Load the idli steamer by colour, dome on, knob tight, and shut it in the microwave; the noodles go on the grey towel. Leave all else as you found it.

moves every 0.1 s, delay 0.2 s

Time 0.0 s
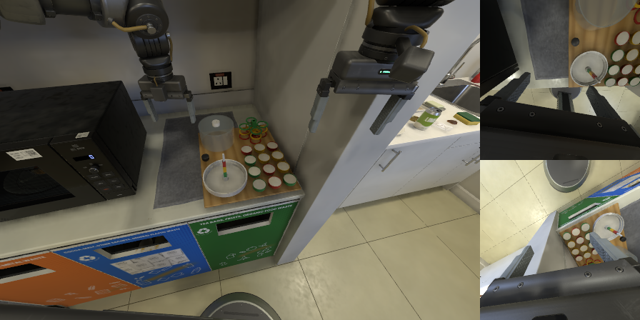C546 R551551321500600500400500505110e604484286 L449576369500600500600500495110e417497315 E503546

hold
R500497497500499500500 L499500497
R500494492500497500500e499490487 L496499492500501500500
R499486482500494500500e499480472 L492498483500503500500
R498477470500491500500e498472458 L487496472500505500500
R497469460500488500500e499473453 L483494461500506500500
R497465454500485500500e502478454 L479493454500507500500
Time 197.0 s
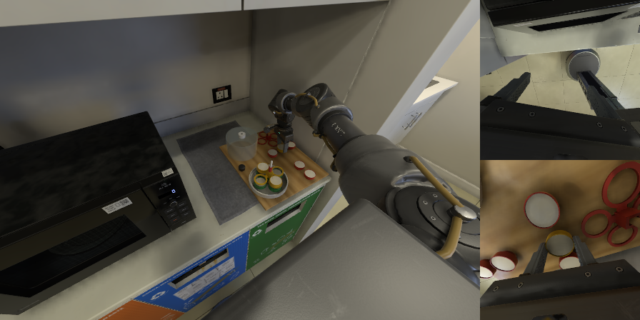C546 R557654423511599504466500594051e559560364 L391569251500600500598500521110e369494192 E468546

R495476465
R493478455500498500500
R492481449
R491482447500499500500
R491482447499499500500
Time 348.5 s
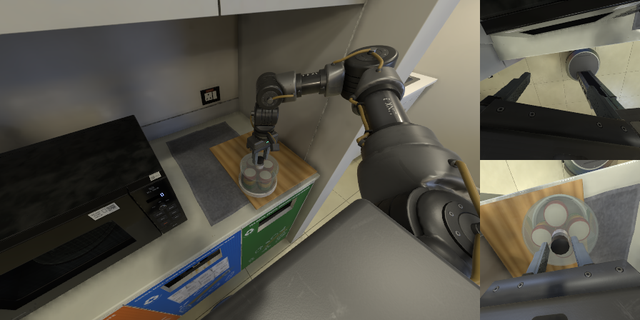C546 R521628375500600500423500437044e577539361 L391569252500600500598500521110e368494193 E468546

R500500500500450500500e500493499
R500500500500446500500
R500499500500445500500
R500500500500445500500
R501500500500444500500e496494500
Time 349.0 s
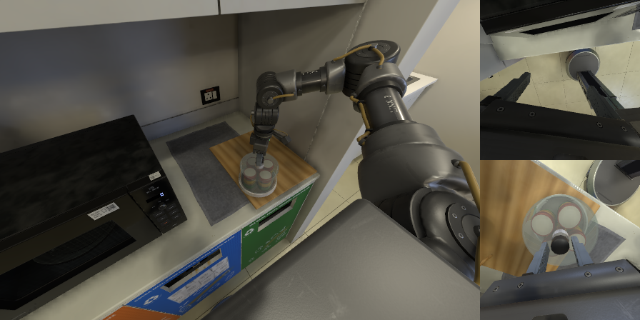C546 R521628375500600500491500400044e576536361 L391568252500600500598500521110e369494193 E468546

R501500500500444500500
R500499500500444500500
R500500499500445500500e497494499
R500500500500445500500
R500500500500445500500
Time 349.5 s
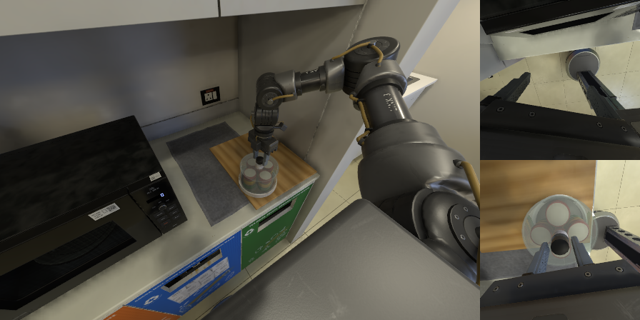C546 R522628375500600499583500445044e575534360 L391569252500600500598500521110e368494193 E468546

R500500500500444500500
R500500500500444500500
R500500500500445500500e502500500
R500499500500445500500
R500500500500444500500
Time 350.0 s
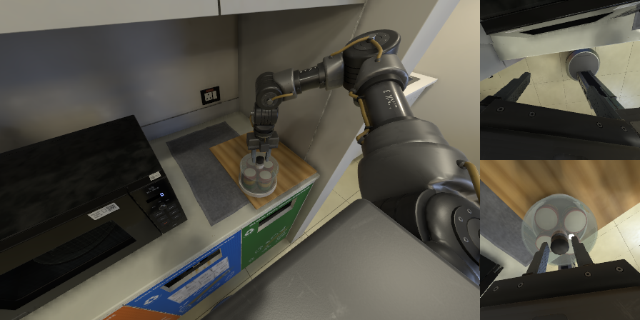C546 R521628375501600500596500529044e574532360 L391568252500600500598500521110e369494193 E468546

R500500500500444500500
R500500500500445501500e503503500
R500499500500445501500
R501500500500445500500
R500500500500444500500
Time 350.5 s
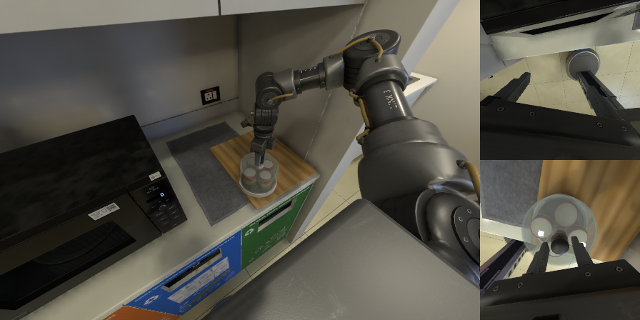C546 R522628375500600500529500596044e575532360 L391569252500600500598500521110e369494193 E468546

R500500500500445500500e502501500
R500500500500446500500
R500500500500453500500
R500500500500466500500
R500500500500479500500
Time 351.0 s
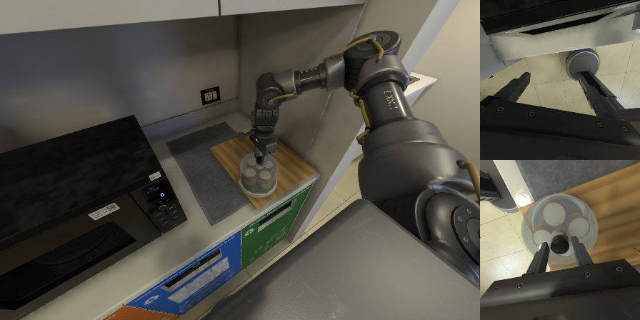C546 R521628375500600500435500576044e574532360 L391569252500600500598500521110e369494193 E468546

R500500500500491500500
hold
R500499499500500500500
hold
R500500500500500500480
hold
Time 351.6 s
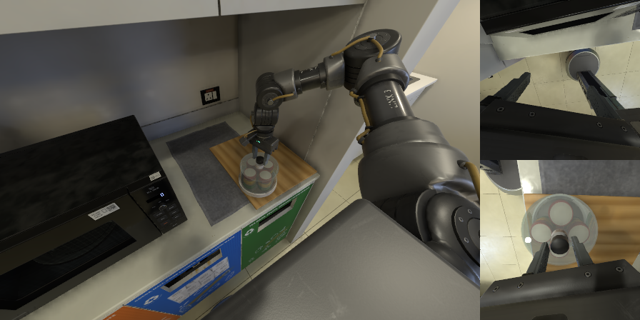C546 R521628375500600500426500567044e574532360 L391569252500600500598500521110e369494193 E468546

hold
hold
hold
hold
R500500500500501500500
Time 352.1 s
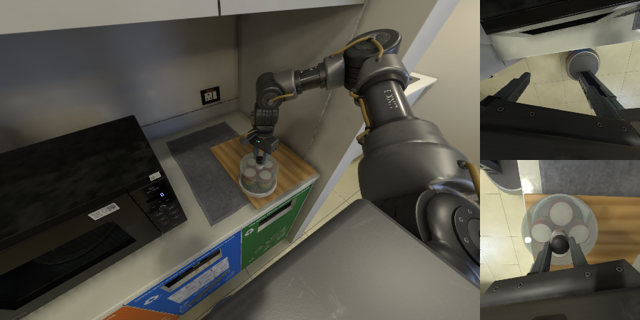C546 R521628375500600500426500567033e574532360 L391569252500600500598500521110e368494193 E468546

R500500500500509500500
R500500500500519500500
R500500500500533500500
R500500500500545500500
R500500500500552500500
R500500500500554500500e500505501
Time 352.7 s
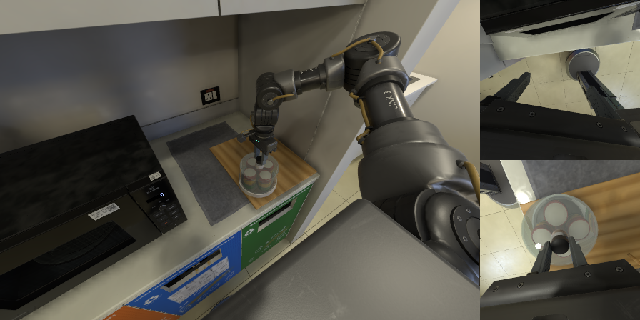C546 R521628375500600500461500592033e575534360 L391569252500600500598500521110e368494193 E468546

R500500500500556500500
R500500500500556500500
R500500500500556500500e501503500
R500500500500556500500
R500500500500556500500
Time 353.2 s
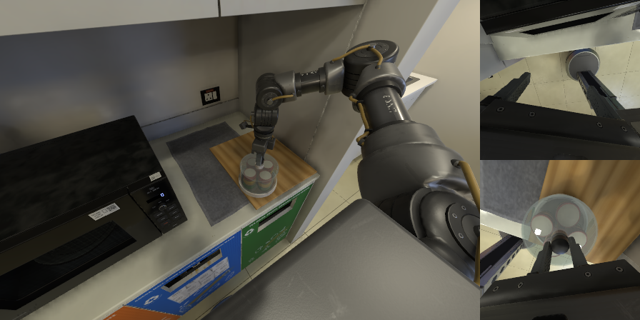C546 R521629375500600500554500584033e576536361 L391569252500600500598500521110e368494193 E468546

R500500500500555500500
R500500500500555500500e501501500
R501500500500555500500e499494499
R501500500500556499500
R501500500499555499500
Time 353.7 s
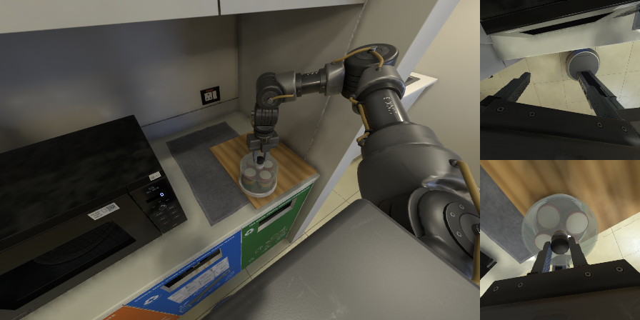C546 R521628375500600500600500502033e576537361 L391568252500600500598500521110e369494193 E468546

R501500500499555500500e499504501
R501500500500556500500
R501500500500555499500e497495500
R500500500500556499500
R500500500500555499500e499499500
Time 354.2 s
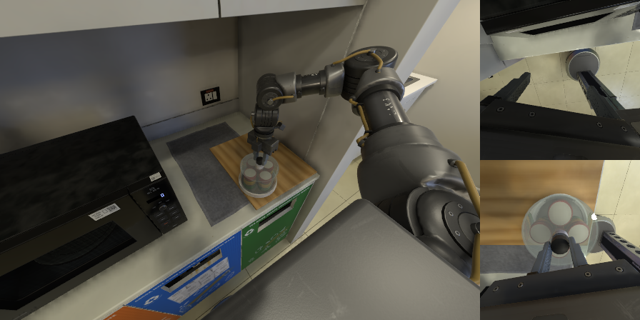C546 R521629375499600500557500418033e577538361 L391569252500600500598500521110e368494193 E468546

R500500500500555500500
R501500500500555500500e500500500
R501500500500556500500e498496500
R500500500500556500500
R499500499500552500500e500500500
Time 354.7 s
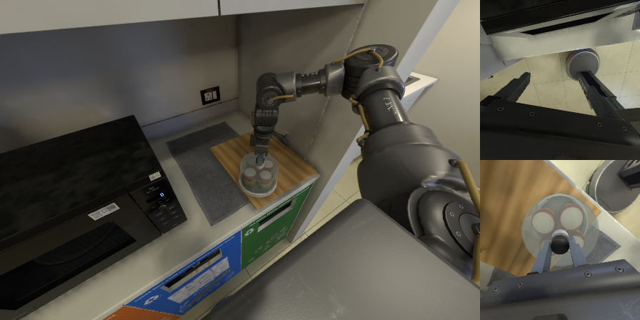C546 R522629375500600500456500410033e576538361 L391569252500600500598500521110e368494193 E468546

R500500500500542500500
R500500500500528500511
R500500500500515500500
hold
hold
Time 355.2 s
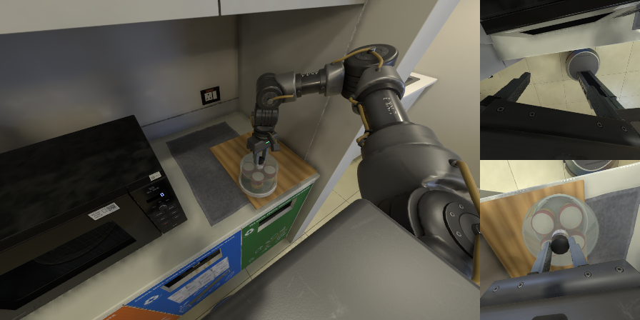C546 R521629375500600500416500446042e576538361 L391569252500600500598500521110e368494193 E468546

R500500500500499500500
R500500500500492500500
R500500500500482500500
R501500500500466500500
R501500500500454500500e500493499
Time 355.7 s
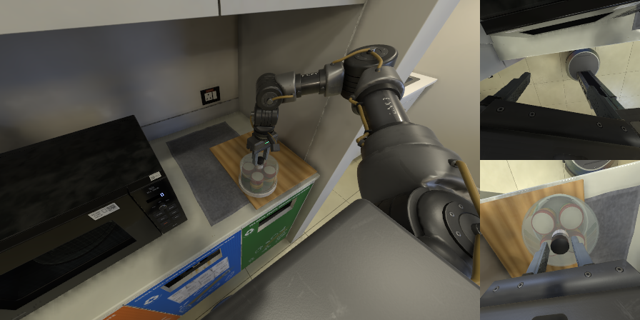C546 R521629375500600500423500437044e576538361 L391569252500600500598500521110e369494193 E468546

R500500500500447500500
R499499500500445500500
R500500500500445500500
R500500500500444500500e499492499
R500500500500445500500
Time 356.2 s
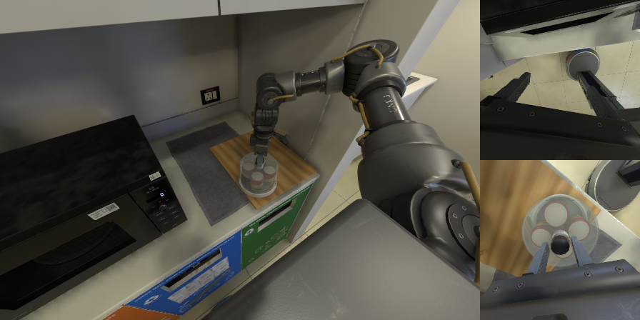C546 R522629375500600500501500400044e576536361 L391568252500600500598500521110e369494193 E468546

R500499499500444500500
R500499499500445500500
R500500500500444500500e496494500
R500500500500444500500
R500500500500445500500e500500500
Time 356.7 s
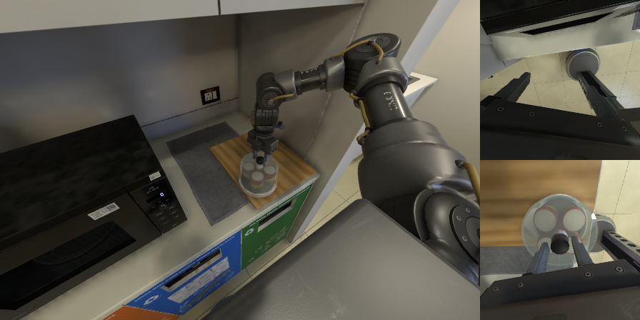C546 R522629375500600499584500446044e574533360 L391569252500600500598500521110e369494193 E468546

R501500500500445500500
R501500500500445500500
R500500500500445500500
R500500500500444500500
R499500500500444500500e502504501
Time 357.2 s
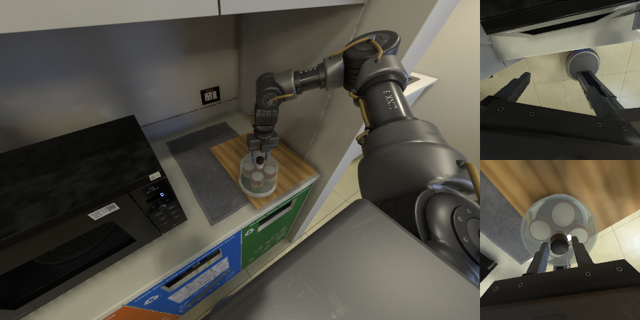C546 R522629375501600500592500539044e574532360 L391568252500600500598500521110e368494193 E468546

R499499500500445500500
R500500500500445500500
R501500500500444500500
R501500500500444500500e502502500
R500500500500445500500
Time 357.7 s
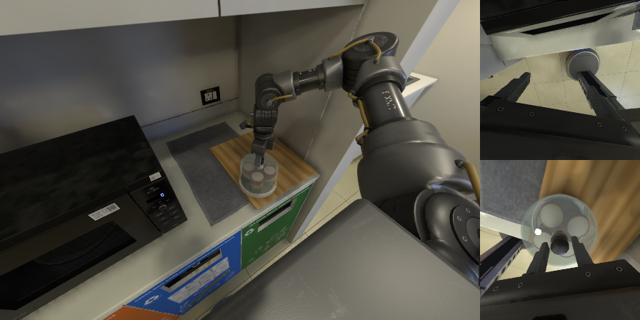C546 R522629375501600500510500600044e574533360 L391569252500600500598500521110e368494193 E468546

R500500500499445500500
R500500500499448500500
R500500500500459500500
R500500500500471500500
R500499500500485500500
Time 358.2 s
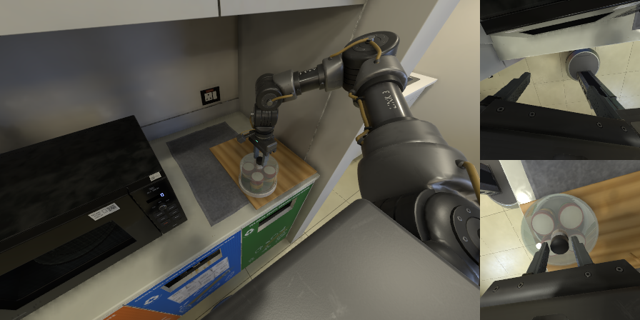C546 R522629375500600500436500577044e574532360 L391569252500600500598500521110e368494193 E468546

hold
hold
hold
R500500500500500500480
hold
hold
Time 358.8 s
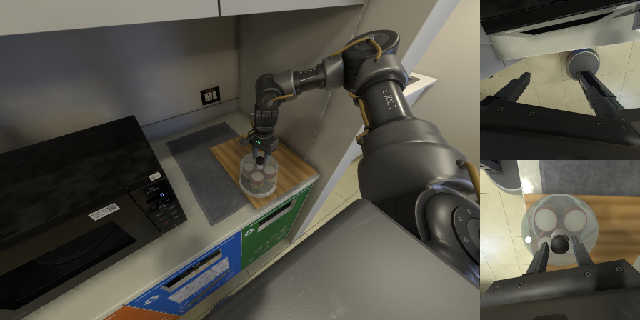C546 R522629375500600500426500567044e574532360 L391569252500600500598500521110e368494193 E468546

hold
hold
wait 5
R500500500500503500500
R500500500500507500500
R500501500500511500500
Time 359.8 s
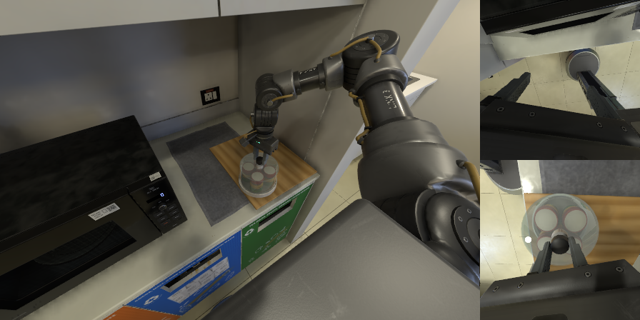C546 R521629375500600500427500568033e574532360 L391569252500600500598500521110e368494193 E468546

R500502500500513500500
R500503499500513500500
R501505500500512500500
R501506500500512500500
R501507500500514500500
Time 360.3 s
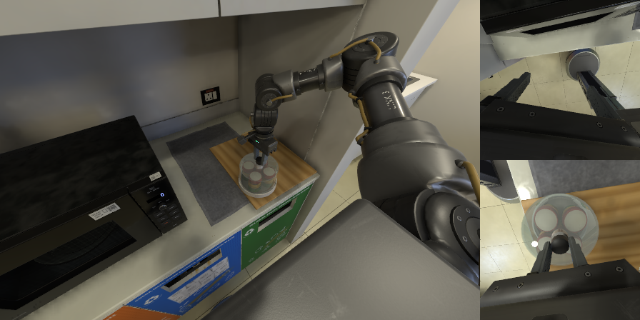C546 R521629375501600500442500582033e574533361 L391569252500600500598500521110e368494193 E468546

R500507501500516500500
R501507501500519500500
R501506501500520500500
R501505501500520500500
R501505501500521500500
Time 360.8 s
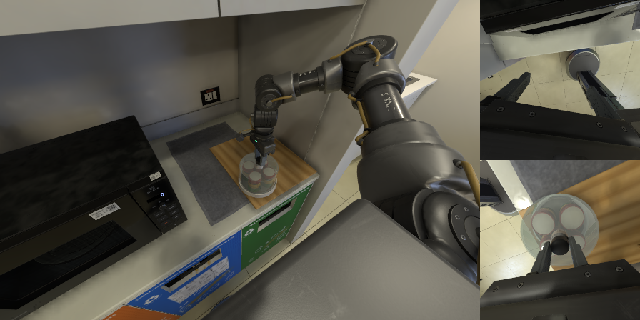C546 R521630375500600501468500595033e575535361 L391569252500600500598500521110e368494193 E468546

R501505501500522500500
R501505500500520500500
R501504500500518500500
R501504500499516500500
R501504500499513500500
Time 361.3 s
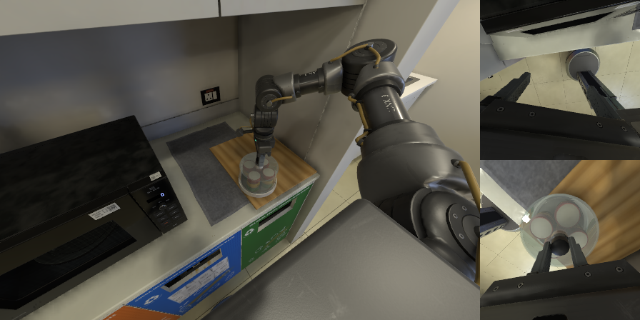C546 R521630375500600501499499600034e575536361 L391569252500600500598500521110e368494193 E468546

R501503500500508500500
hold
hold
R500503500500506500500
R500503500500511500500
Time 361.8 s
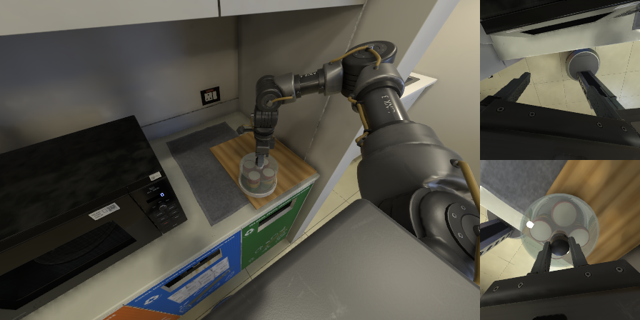C546 R521630375500600500508500600033e575537361 L391569252500600500598500521110e368494193 E468546

R501503500500516499500
R501503500500517499500e499499500
R501503500500515500500
R500503500500512500500
R500503500500508500500
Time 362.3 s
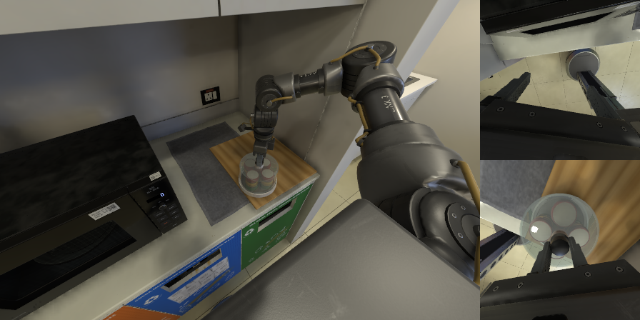C546 R522630375500600500532500595033e575536361 L391568252500600500598500521110e369494193 E468546

hold
hold
R501502501
R501501501500501500511
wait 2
R500500500
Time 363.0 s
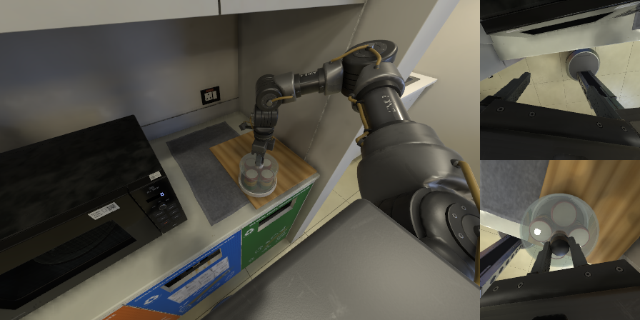C546 R522630375500600500536500593035e576536361 L391568252500600500598500521110e369494193 E468546

R500498499
R500488499
R500478499
R500472500
R500474500
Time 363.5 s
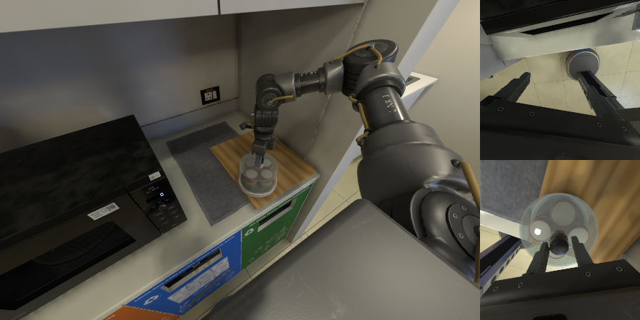C546 R522627375500600500536500593044e576534360 L391568252500600500598500521110e369494193 E468546

R500484500
hold
hold
hold
hold
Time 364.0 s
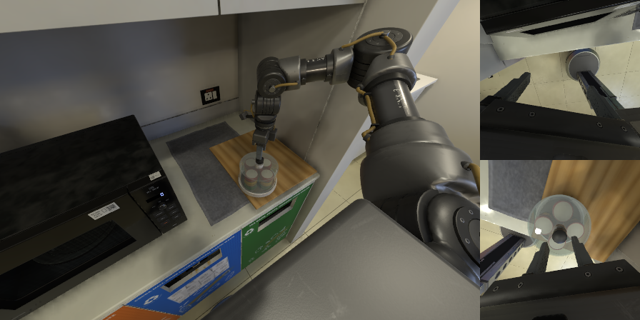C546 R521618375500600500536500593044e577530359 L391568252500600500598500521110e369494193 E468546

B499500500
B493500500
B480500500
B466500501
B453500501
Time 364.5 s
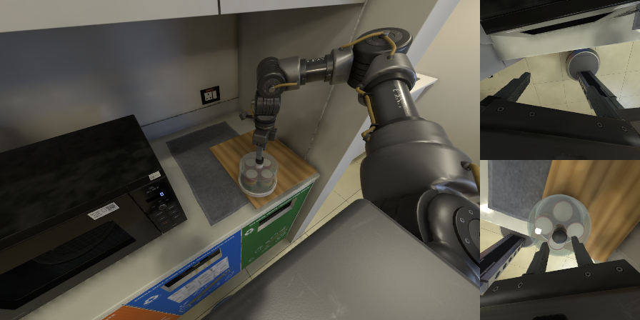C546 R522619374500600500536500593044e578530357 L391569251501600500598500521110e370494191 E468546

B444500501
B438500501
R501499498500500500500 B437500501
B439500501
R499501502 B446500501
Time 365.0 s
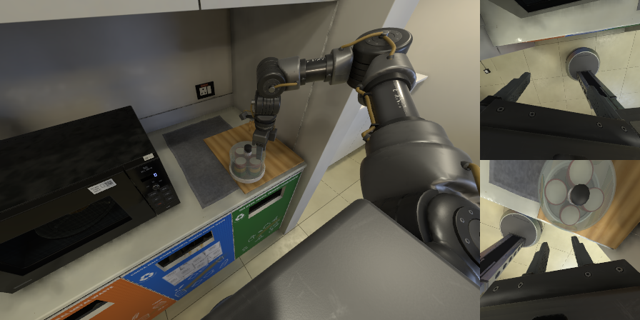C546 R521618375500600500536500593044e578531357 L391568252500600500598500521110e370494190 E468546

B455500501
B466500500
B481500500
hold
hold
